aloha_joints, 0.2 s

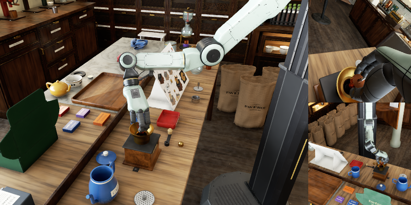R joints 6 40 52 37 -97 -97, 679 57 185, 0 0 -100, -8 100 0, 34, tips 21 29 149, 32 81 150, 8 82 150, -14 52 68. Torso joints 837. Base. Camera 821 919 817, -19 -83 -52, -97 22 0
[0.102, 0.692, 0.905, 0.642, -1.696, -1.700, 0.29, 0.021, 0.029, 0.149, 0.032, 0.081, 0.150, 0.008, 0.082, 0.150, -0.014, 0.052, 0.068, 0.837, 0.000, 0.000, 0.000]

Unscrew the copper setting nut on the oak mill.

[0.110, 0.612, 1.053, 0.648, -1.645, -1.514, 0.30, 0.021, 0.028, 0.149, 0.032, 0.082, 0.150, 0.008, 0.081, 0.149, -0.014, 0.052, 0.068, 0.837, 0.000, 0.000, 0.000]
